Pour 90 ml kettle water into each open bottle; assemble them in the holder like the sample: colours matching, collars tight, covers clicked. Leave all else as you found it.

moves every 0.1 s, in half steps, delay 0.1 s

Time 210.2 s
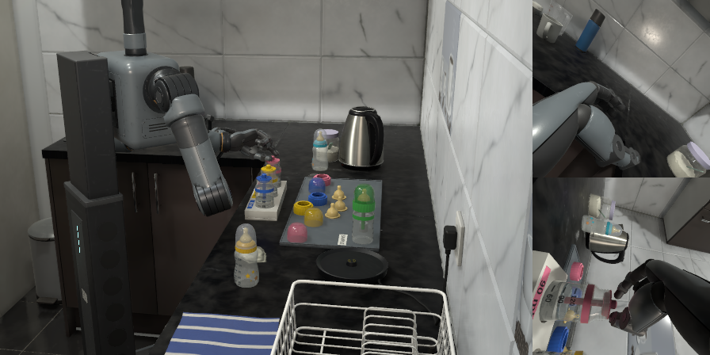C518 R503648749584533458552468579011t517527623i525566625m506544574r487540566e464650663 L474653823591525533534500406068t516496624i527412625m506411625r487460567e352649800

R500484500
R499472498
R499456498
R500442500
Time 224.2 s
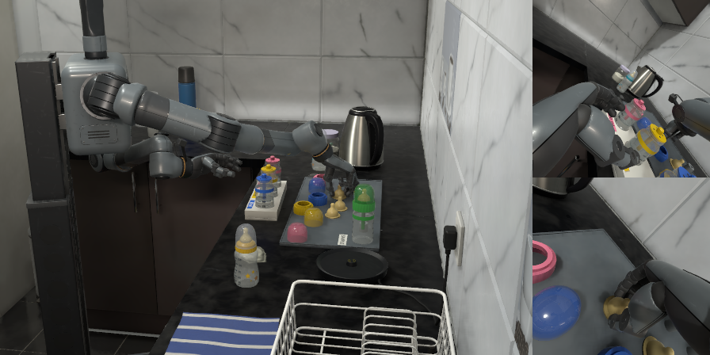C518 R556673733500600500598500519028t517524624i525567625m506569625r487541563e470606662 L474653732595525483483500401068t516496624i527412625m506411625r487460567e364657779

R467446511r500500497
R442442516m500495498r500501498
R425444522500502500500t501507499i500497499r500501498
R417448525r500501498
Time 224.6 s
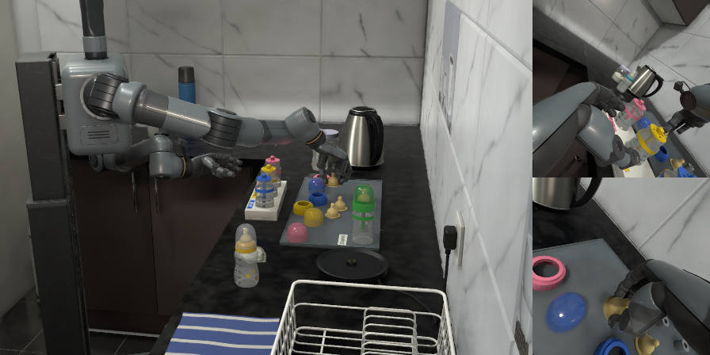C518 R547661736500600500598500518028t516524624i525567624m506569625r487541559e471602655 L474653732595525483483500401068t516496624i527412625m506411625r487460567e365657779

R413450527499502503500t501508498r500501498
R416452527499504503500m500495498e502484487
R416454527r500501499e503482493
R413452527498502501500
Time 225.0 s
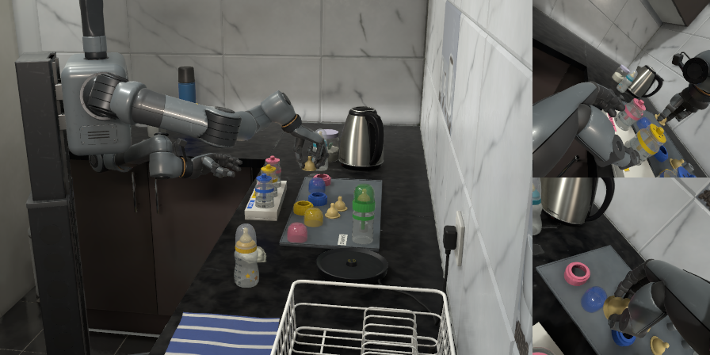C518 R529650741500600501599500515028t517524623i525567624m506569625r487542557e471599651 L474653732595525483483500401068t516496624i527412625m506411625r487460567e365657779

R413454527498502501500
R413458529
R424476525499502503500
R446502519
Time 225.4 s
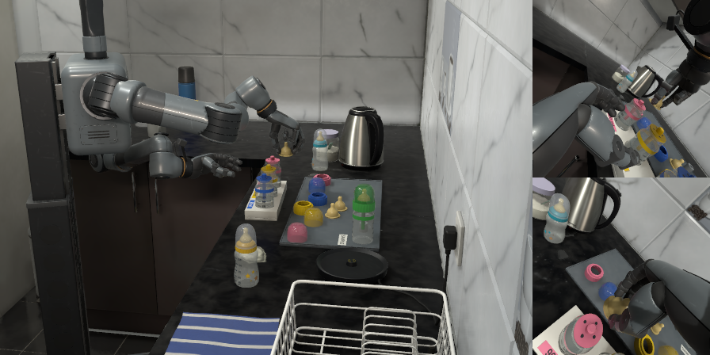C518 R509641748500600500599500514028t517524623i525567624m506569625r486543557e472598653 L474653732595525483483500401068t516496624i527412625m506411625r487460567e365657779

R471516510
R490512503e500502504
Re502494503
hold
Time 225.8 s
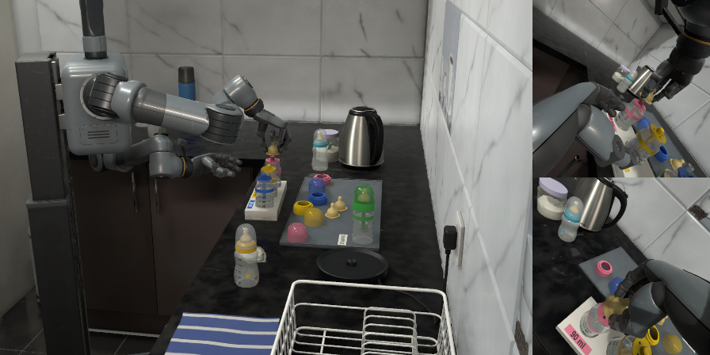C518 R505643749500600500599500513028t517524623i525567624m506569625r486543557e472599654 L474653732595525483483500401068t516496624i527412625m506411625r487460567e365657779

hold
R499506498
R498514497
R499518498
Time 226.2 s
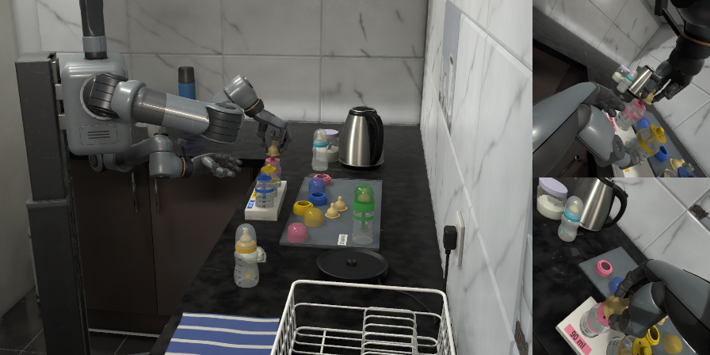C518 R505644749500600500599500513028t517524623i525567624m506569625r486543557e472599654 L474653732595525483483500401068t516496624i527412625m506411625r487460567e365657779

R500518500
R498516501
R498512501
R500506500
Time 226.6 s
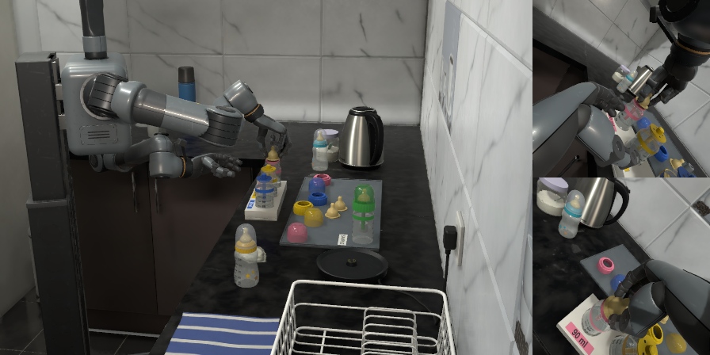C518 R505647749499600500599500513028t517524623i525567624m506569625r486543557e471601654 L474653732595525483483500401068t516496624i527412625m506411625r487460567e365657779

hold
hold
hold
Rt501505500i500498500
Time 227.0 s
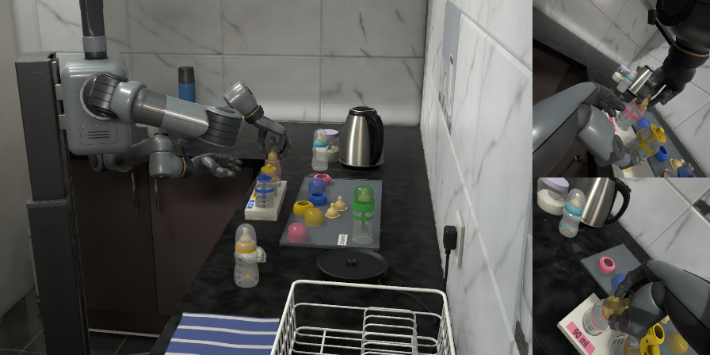C518 R505648749500600500599500513028t517524623i525567624m506569625r486543557e471601654 L474653732595525483483500401068t516496624i527412625m506411625r487460567e365657779

Rt500502500i500499500m500498500
Rt500499500i500501500m500501500
Ri500502500m500502500
Rt500498500i500502500m500503500
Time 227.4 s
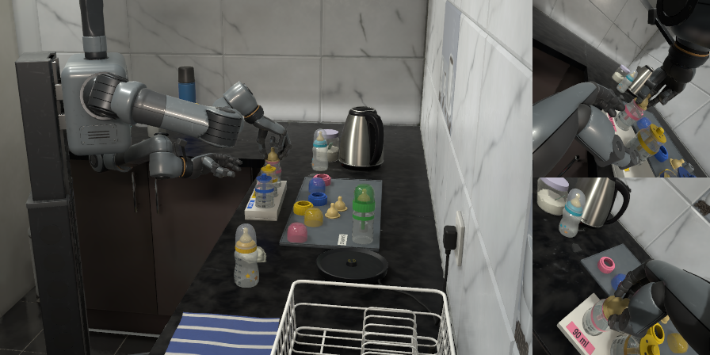C518 R505648749500600500599500513030t517523624i525568624m506570625r486543557e471601654 L474653732595525483483500401068t516496624i527412625m506411625r487460567e365657779

Rt500498500i500503500m500503500
Rt500494500i501507500m500506500r500499501
Rt500494500i501507500m500506500r500499505
Ri501506500r500498506
